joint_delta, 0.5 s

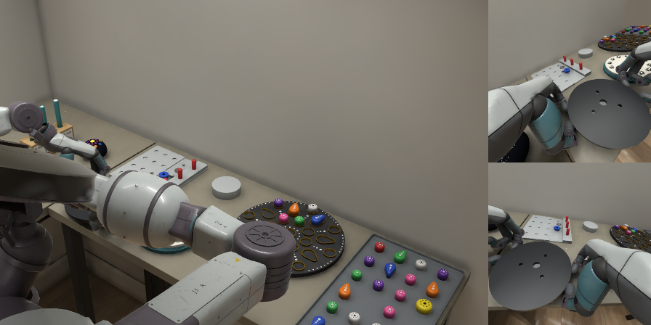R joints 117 -12 -93 107 43 -95 125, 480 414 18, -3 33 -94, 100 -3 -5, 13, tips 23 35 133, 26 82 135, 9 54 93. L joints -45 67 76 113 106 -52 -3, 489 590 15, -6 -34 -94, -100 6 5, 12, tips 23 -35 133, 26 -82 135, 9 -54 92. Torso joints 282. Camera 20 -719 962, 51 67 -54, 80 -60 2

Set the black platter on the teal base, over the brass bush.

R500497500496499502499501t501499500i500498500m500501500 L500500499509496502508501t504500501i500500500m500500500
